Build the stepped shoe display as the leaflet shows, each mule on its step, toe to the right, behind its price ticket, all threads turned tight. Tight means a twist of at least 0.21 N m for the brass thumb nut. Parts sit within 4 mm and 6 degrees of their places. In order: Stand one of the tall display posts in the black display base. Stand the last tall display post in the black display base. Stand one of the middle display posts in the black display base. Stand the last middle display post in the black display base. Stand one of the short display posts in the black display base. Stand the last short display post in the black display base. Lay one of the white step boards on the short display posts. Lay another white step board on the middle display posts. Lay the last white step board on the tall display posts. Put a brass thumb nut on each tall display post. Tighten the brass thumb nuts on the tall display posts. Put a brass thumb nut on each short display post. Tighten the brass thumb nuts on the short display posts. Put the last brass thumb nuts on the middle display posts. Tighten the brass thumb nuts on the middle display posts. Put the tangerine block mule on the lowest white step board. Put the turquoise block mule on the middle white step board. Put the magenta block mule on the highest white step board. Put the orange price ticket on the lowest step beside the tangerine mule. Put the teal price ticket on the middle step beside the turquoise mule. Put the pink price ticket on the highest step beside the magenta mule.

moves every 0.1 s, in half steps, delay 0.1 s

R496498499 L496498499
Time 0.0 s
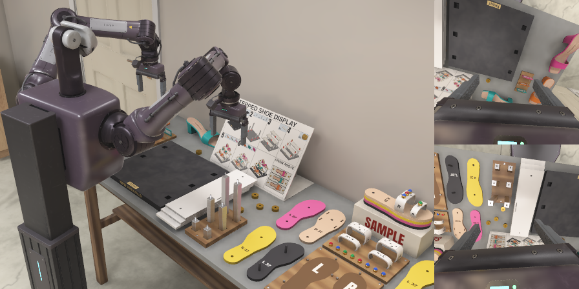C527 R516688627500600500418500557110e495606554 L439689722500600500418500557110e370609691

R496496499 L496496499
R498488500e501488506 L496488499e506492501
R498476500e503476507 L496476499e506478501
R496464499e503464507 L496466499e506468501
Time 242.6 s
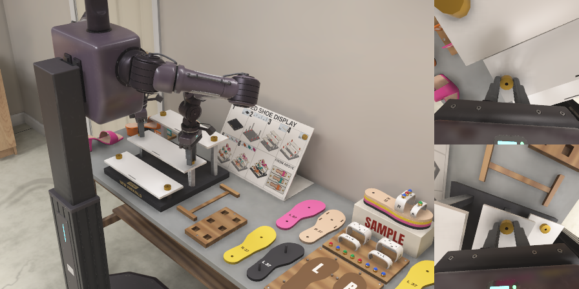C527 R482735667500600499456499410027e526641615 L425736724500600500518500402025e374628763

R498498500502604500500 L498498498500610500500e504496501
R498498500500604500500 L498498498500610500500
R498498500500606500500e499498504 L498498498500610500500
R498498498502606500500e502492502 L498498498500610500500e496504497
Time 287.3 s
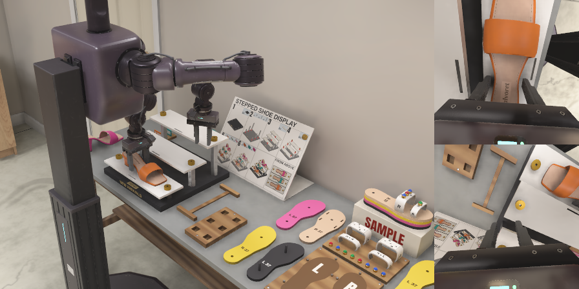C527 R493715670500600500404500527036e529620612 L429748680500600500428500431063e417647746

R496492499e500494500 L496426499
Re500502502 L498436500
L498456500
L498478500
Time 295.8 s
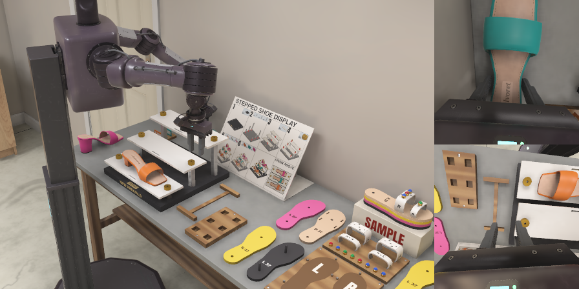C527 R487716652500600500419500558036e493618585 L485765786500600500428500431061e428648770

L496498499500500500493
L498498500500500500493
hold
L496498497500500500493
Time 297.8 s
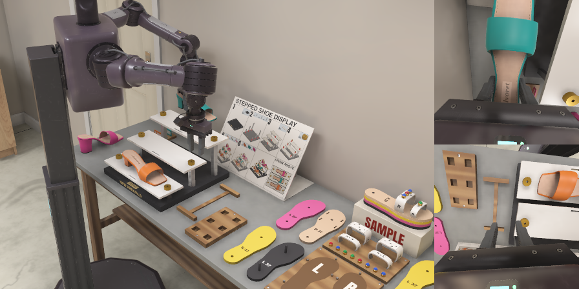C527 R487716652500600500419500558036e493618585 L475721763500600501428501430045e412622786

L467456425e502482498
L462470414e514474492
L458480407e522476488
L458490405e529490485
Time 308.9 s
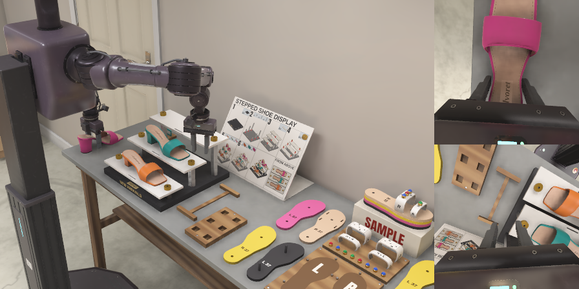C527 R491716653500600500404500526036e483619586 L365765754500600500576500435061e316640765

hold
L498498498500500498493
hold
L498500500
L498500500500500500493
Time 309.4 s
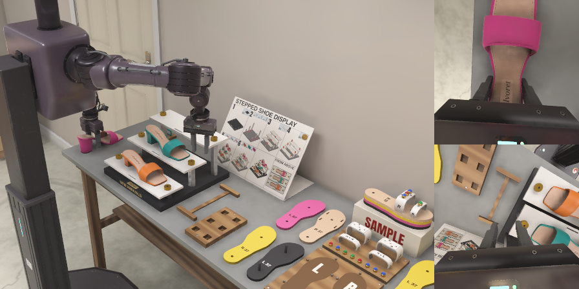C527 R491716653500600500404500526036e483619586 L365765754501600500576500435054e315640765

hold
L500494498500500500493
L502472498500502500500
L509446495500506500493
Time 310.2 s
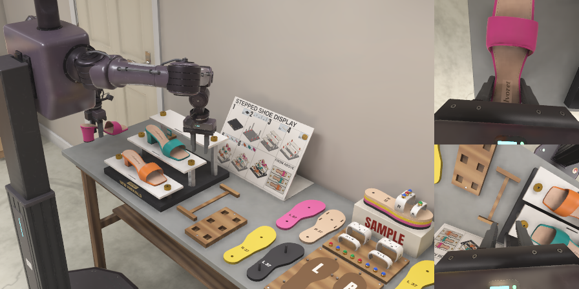C527 R491716653500600500404500526036e483619586 L373748752501600500567500426047e314635766

L562414481500528500500
L560414480500528500492
L558414480500528500500
L558414480500528500500
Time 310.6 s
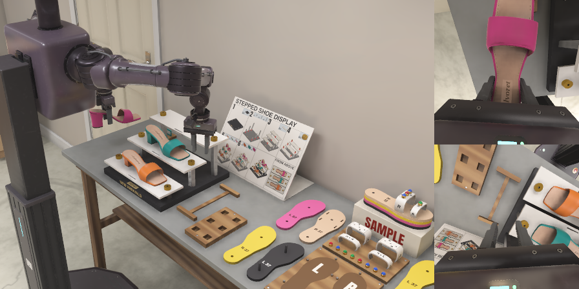C527 R491716654500600500404500526036e483619586 L387730748501600500550500414046e322628768

L560420480500528500500
L563430479500528500500e571456500
L569450478500532500500e582452496
L573468476500534500500e585464491
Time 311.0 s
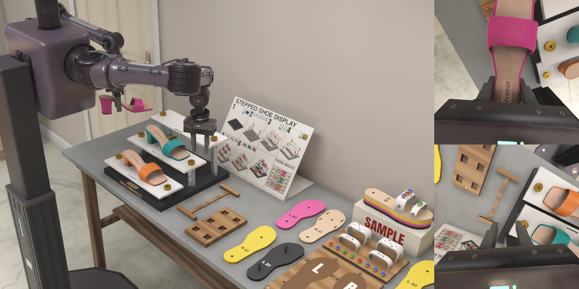C527 R491716653500600500404500526036e483618586 L401714744500600500530500405046e335620770

L576482473500536500500e590470484
L578488475500536498500e592472476
L580490476500536498500
L576490475500536498500
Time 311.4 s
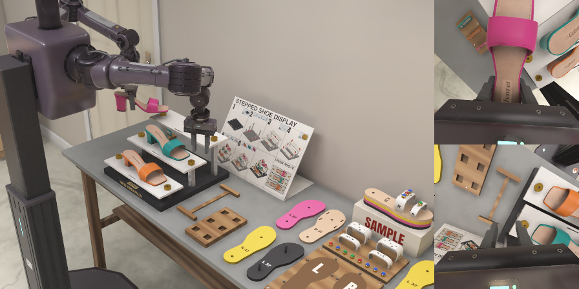C527 R491716653500600500404500526036e483618585 L419710739500600500502500400046e354613766

L576490475500536498500
L575492477500536498500
L578492475500536500500
L578490475500536500500
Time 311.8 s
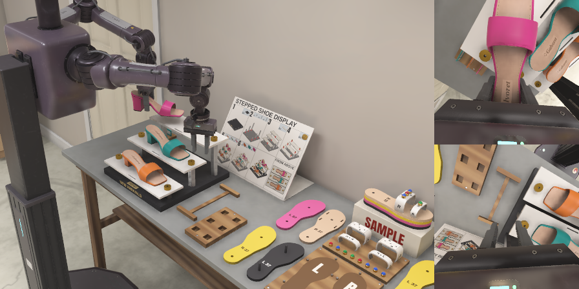C527 R491716653500600500404500526036e482618585 L436709734500600500475500403046e370611760

L576490475500536498500
L575490477500536498500
L575490477500536498500
L575492477500536498500
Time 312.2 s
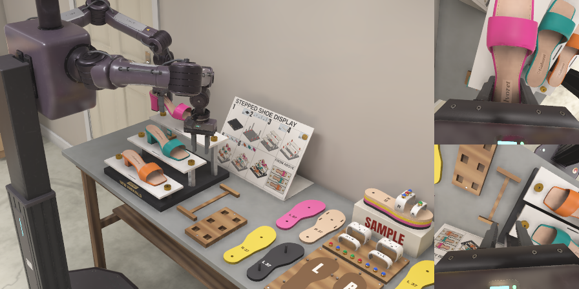C527 R491716653500600500404500526036e483618585 L454708728500600500449500414046e385611749

L571508478500534498500
L560524480500528500500
L535536488500518500500
L511540496
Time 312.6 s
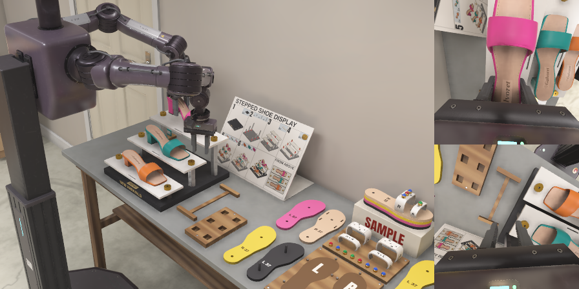C527 R491716653500600500404500526036e483618586 L470711724500600499430499429046e398614734

L498526502
L493506503500500498500
hold
hold
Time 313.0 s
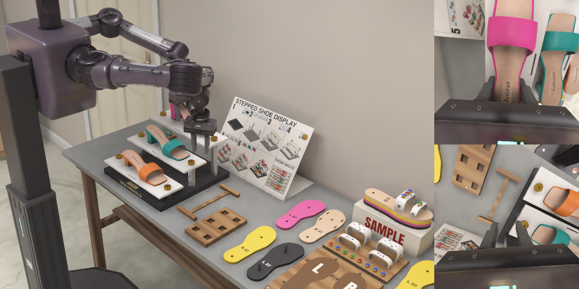C527 R491716654500600500403500526036e483618586 L470716724500600499429500430046e400618731

hold
hold
L492506501
L490514500502500500500
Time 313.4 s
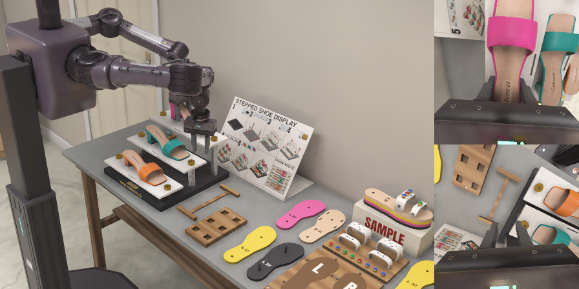C527 R491716653500600500404500526036e483618586 L471716724500600500429500430046e400618731

L492514501
L496508499
hold
L496500499
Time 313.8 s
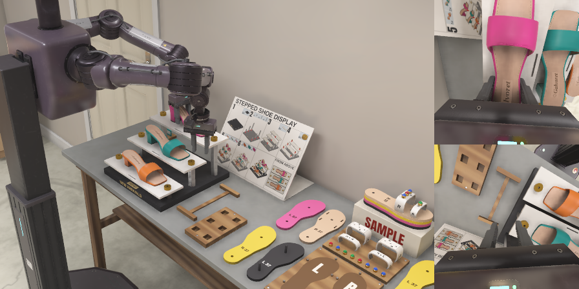C527 R491716653500600500403500526036e483618586 L470719724500600500429500430046e401619731

hold
hold
L496502499500500500517
hold
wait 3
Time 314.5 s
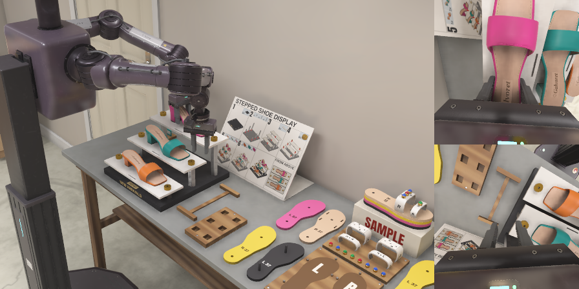C527 R491716653500600500404500526036e483618586 L470719724500600500429500430051e401620731

hold
L494482501
L494456501
L494430501
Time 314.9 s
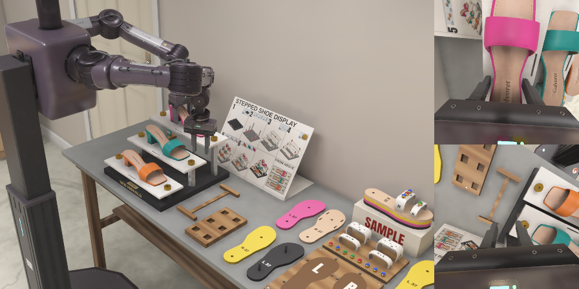C527 R491716653500600500404500526036e483618586 L470717724500600500429500430063e401619731

L494410499
L493410503500494500493
L490428510500484500500
L485456514500474500493
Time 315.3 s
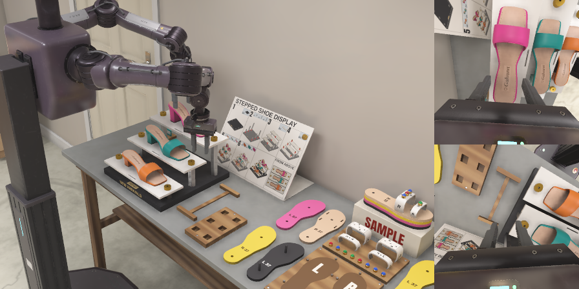C527 R491716653500600500404500526036e483618586 L469699724500600500431501427063e398608733

L484480520500466500500
L482498521500464500500e495498507
L482502521500464500493
L482500519500464500500
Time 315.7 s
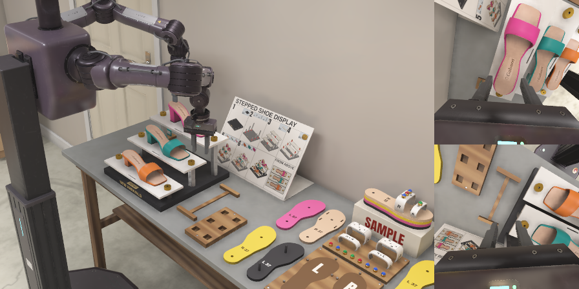C527 R491716653500600500404500526036e483618586 L467696729500600501452501412056e395605736

L482500519498462500493e494500509
L482500521500464500500e495498507
L482500521500464500500e494502509
L482500521500464500493
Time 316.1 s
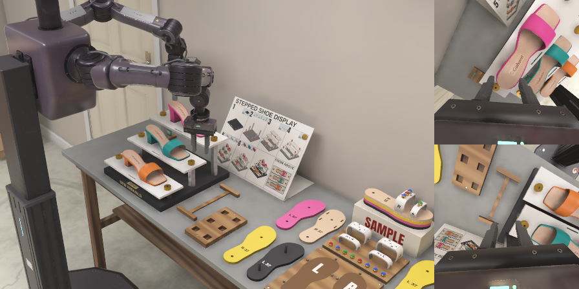C527 R491716653500600500404500526036e482619585 L464696733500600500478500402049e392605740

L484500522500464500500
L484500520500464500493
L482502519500464500500e493498507
L482502521500464500500e493494505
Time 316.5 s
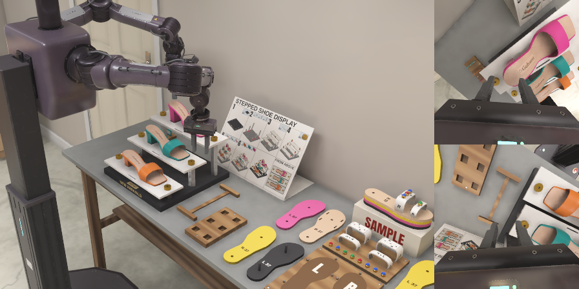C527 R491716653500600500404500526036e483618586 L461696738500600500506500400049e389606743

L482500521500464500493
L482498519500464500500
L482500519500464500493
L484500522500464498500e493496507
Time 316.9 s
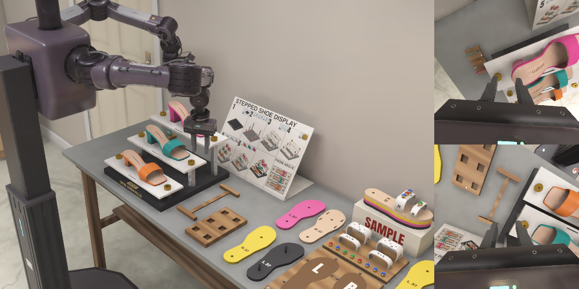C527 R491716653500600500404500526036e482619585 L458697742500600500533500406029e386605746

L482502521500464500494e493494505
L482500519500464500500
L482500519500462500500
L484500522500464500500
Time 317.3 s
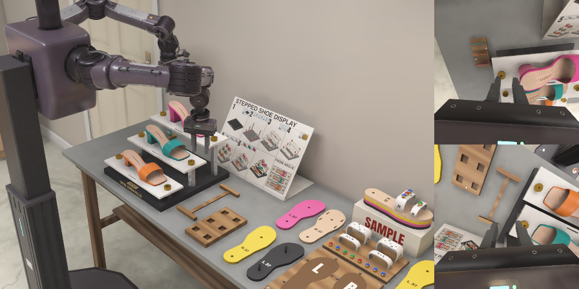C527 R491716653500600500404500526036e482618585 L455697747500600500559500419023e383605749

L484502522500464500500
L482510519500464500500e495504505
L482522519500464500500e497504504
L484528522500464500500
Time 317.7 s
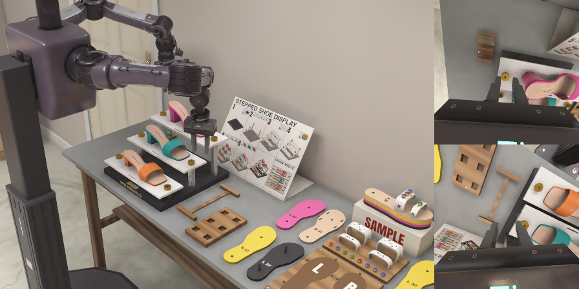C527 R491716653500600500404500526036e482619585 L452699751500600500579500438023e381606752

L482532521500464500500
L484530522500464498500
L482530521500464498500
L482530519500464500500
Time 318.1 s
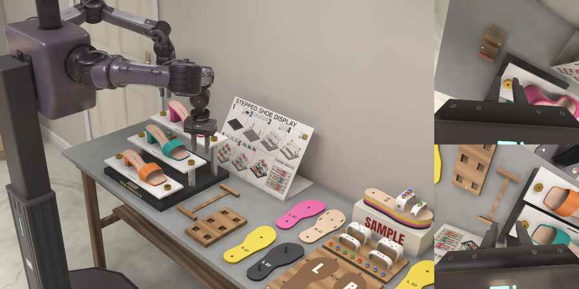C527 R491716653500600500404500526036e482618585 L449706756500600500593500463023e379610754

L484532520500462500500
L484530520500464500500
L484530522500464500500
L482534519500464500500
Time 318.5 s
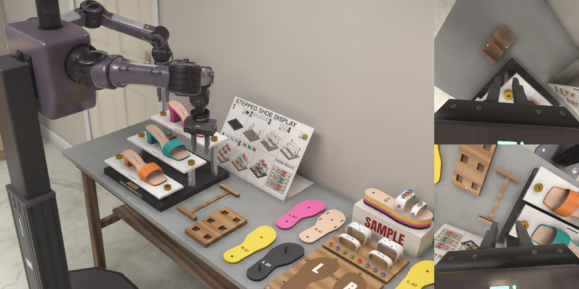C527 R491716653500600500404500526036e482618585 L446713761500600500600500490023e376616757

L482540519500464500500
L484548522500464498500
L484560522500464498500
L482566519500462500500
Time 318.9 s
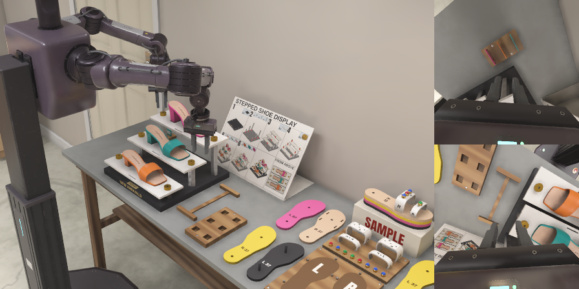C527 R491716653500600500404500526036e482618585 L443723765500600500598500518023e375623758

L484568520500464500500
L484568520500464500500
L482568519502464500500
L484566520502464500500
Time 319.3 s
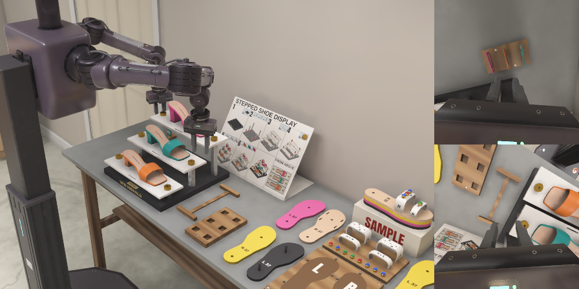C527 R491716653500600500404500526036e482618585 L440739770499600499589501545023e375633757

L484564520500464498500
L485558518500470498500
L487544514500476500500
L493526507500486500500
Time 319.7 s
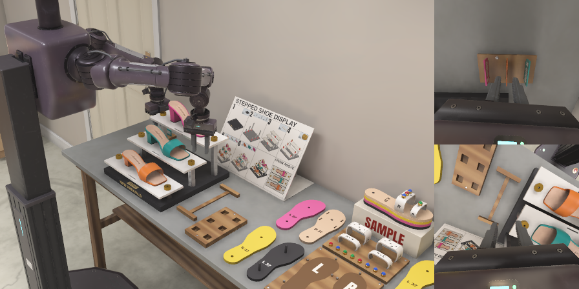C527 R491716653500600500404500526036e482618585 L437753774500600500575501566023e376644754

L496508501500494498500
hold
hold
hold
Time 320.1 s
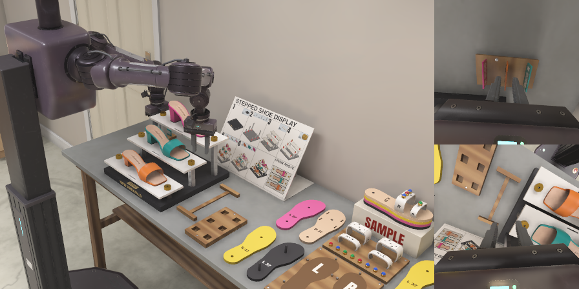C527 R491716653500600500404500526036e482618585 L437755774500600500572500569023e377646752

hold
hold
hold
L494496499
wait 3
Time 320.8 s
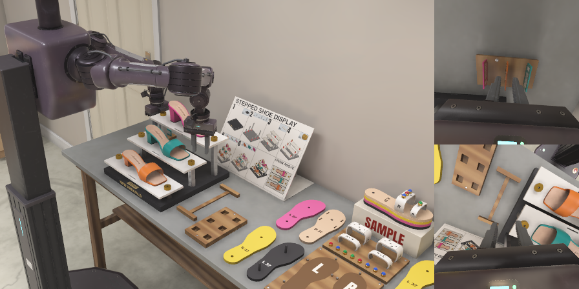C527 R491716653500600500404500526036e482618585 L437755775500600500572500569023e376646753

L496514499
L496528499
L494532497
L494526497
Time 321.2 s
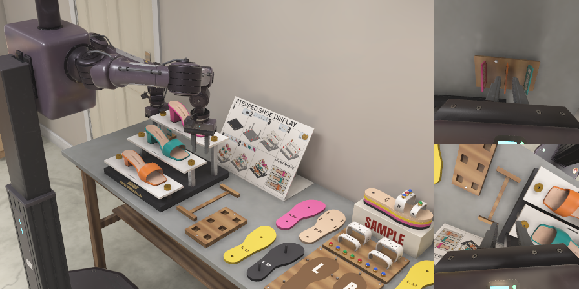C527 R491716653500600500404500526036e482618585 L437758775500600500572500569023e378648751

L494514499
L496504499
L496498499
L496498497500500500492
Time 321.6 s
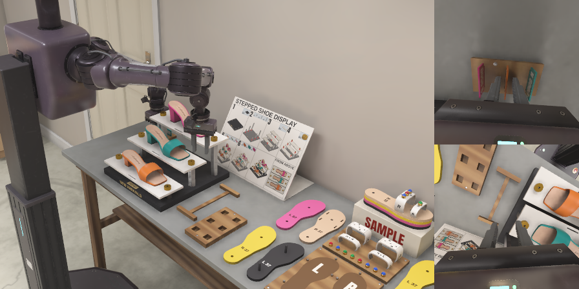C527 R491716653500600500404500526036e482618585 L437762775500600500572500569023e379651748

hold
hold
hold
hold
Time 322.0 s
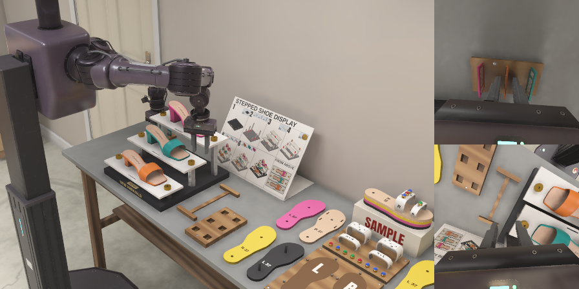C527 R491716653500600500404500526036e482618585 L437762775500600500572500569023e380651748

L494496499500500500493
hold
L494498499500500500497
L494498497
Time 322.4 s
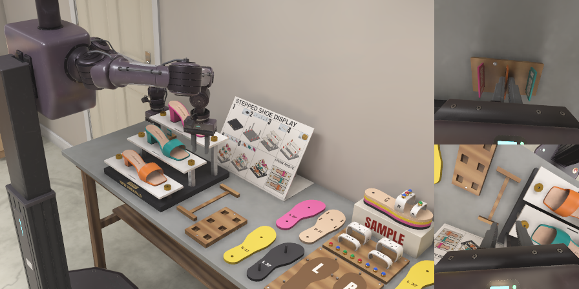C527 R491716653500600500404500526036e482618585 L437762775500600500572500569007e380651748

L494498497500500500497
hold
hold
L496494499
L496478499
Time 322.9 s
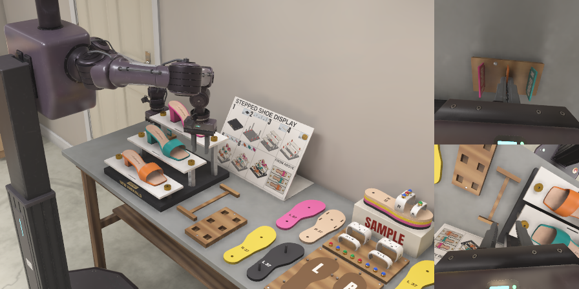C527 R491716653500600500404500526036e482618585 L437762775500600500572500569002e380651748

L494458497e488468524
L494444491
L491434480
L491420470498500500500
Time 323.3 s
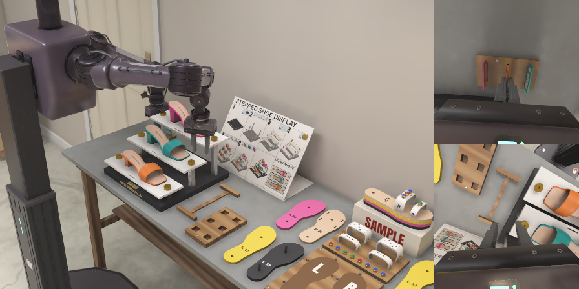C527 R491716653500600500404500526036e482619585 L437754774500600500572500569002e376645753

L492408464
L494402462496500501500
L494402462
L493404462e492440511
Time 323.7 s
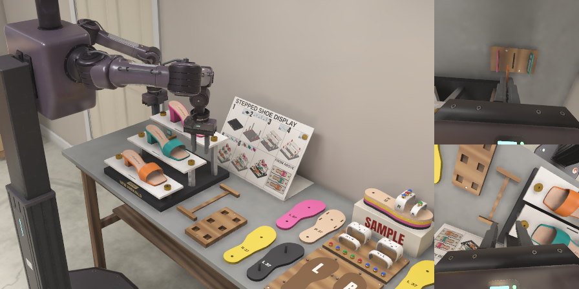C527 R491716653500600500404500526036e482619585 L436735767500600499572501569002e368634761

L493410460498500502500e499426504
L492422452496500501500e500432502
L488440439494500501500e505444495
L487464423494500501500e505466495
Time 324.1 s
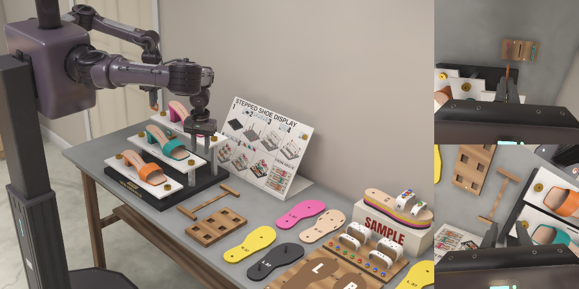C527 R491716653500600500404500526036e482619585 L435716758500600497572502569002e366620763

L488486406494500501500e511492494
L486498398494500501500
L486498396494500501500
L486498396494500501500e524502488
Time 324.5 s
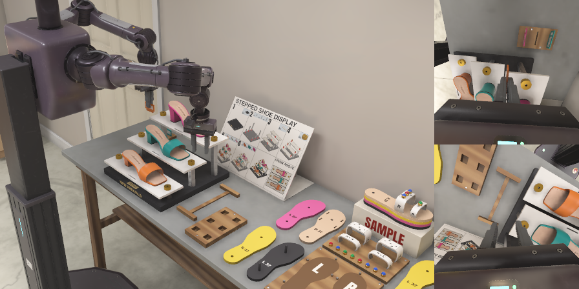C527 R491716653500600500404500526036e482618585 L433711738499600493572506569002e367616762

L488496396494500501500e534488480
L486498398494500501500e534494480
L485504400492500501500e532510481
L486518406
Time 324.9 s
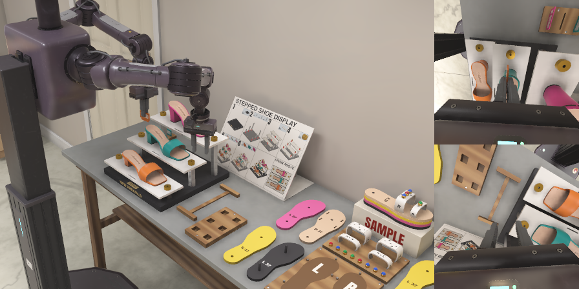C527 R491716653500600500404500526036e482619585 L431711715498599489572509569002e373615759

L488532408494500501500
L488540408494500501500
L488542406494500499500
L489540405494500499500
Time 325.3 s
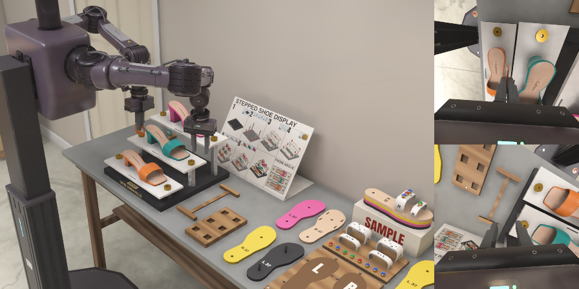C527 R491716653500600500404500526036e483619586 L429717694497599484572513569002e381622753

L486540406494500501500
L486542408494500501500
L489544415494498499500
L490556439
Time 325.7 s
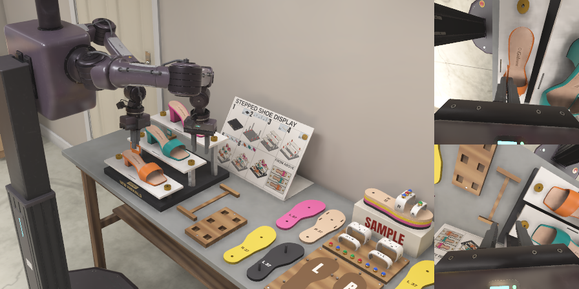C527 R491716653500600500404500526036e483619586 L427726673497598480572516568002e390632744

L494568466498500500500
L496564487
L496550499
L498526502
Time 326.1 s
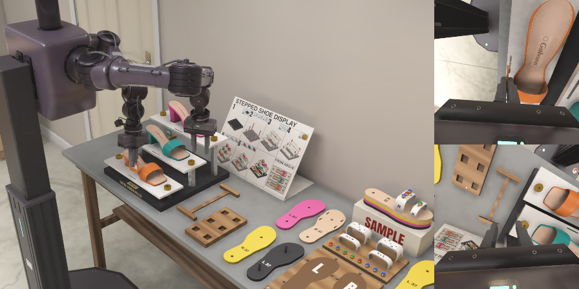C527 R491716653500600500404500526036e483619586 L426740664497598478571518568002e394642737

hold
L496498499
hold
L495500503
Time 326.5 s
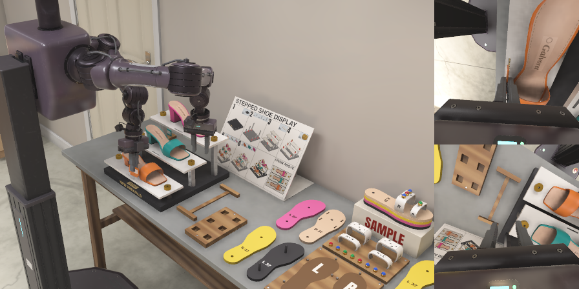C527 R491716653500600500404500526036e483619586 L426744664497598478571517568002e394644737

L490504512
L483508517
L485510514
L493510507
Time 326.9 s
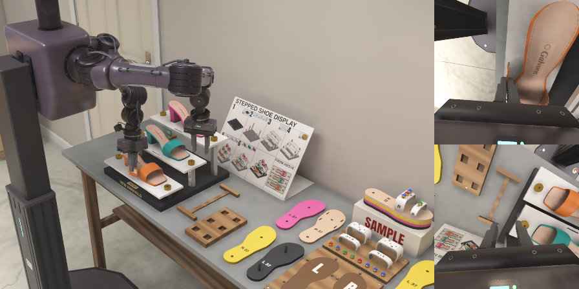C527 R491716653500600500404500526036e483619586 L425745666497598478571517568002e392645739

L498506502
L498504500
L498502502
L497500506
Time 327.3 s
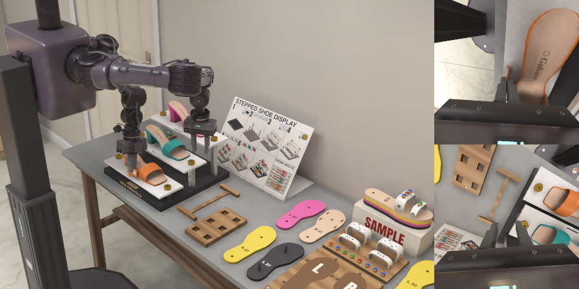C527 R491716653500600500404500526036e483619586 L424747667497598478571517568002e391645739

L495500507
L493502507502500498500
L494504501515500497500
L494508499529500497500
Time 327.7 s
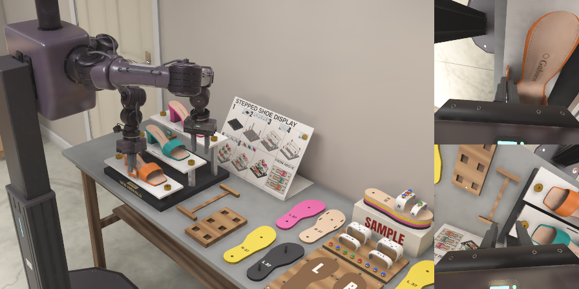C527 R491716653500600500404500526036e483619586 L424747668498597478571517568002e391646740

L494510497531502497500
L494510497525500496500
L494506497515500497500
L496500499
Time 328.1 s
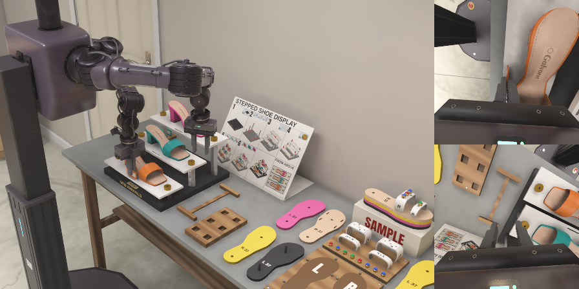C527 R491716653500600500404500526036e483619586 L423749666500600498572502570002e398646729

hold
hold
L496500501500500500511
hold
